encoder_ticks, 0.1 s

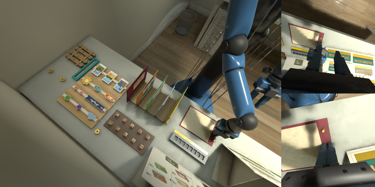R joints -43 31 43 0 -74 44, 454 136 22, 0 0 -100, 1 100 0, 5. L joints -25 -26 141 -13 -98 28, 319 158 210, 34 8 -94, -13 99 4, 36. Torso joints 796. Base. Camera 860 -164 788, -42 -20 -89, -56 83 8
1556,2401,2539,2047,1204,2546,5,1762,1755,3651,1900,927,2370,36,796,0,0,2048

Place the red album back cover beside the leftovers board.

1556,2384,2594,2047,1168,2546,0,1761,1755,3652,1900,927,2370,36,796,0,0,2048
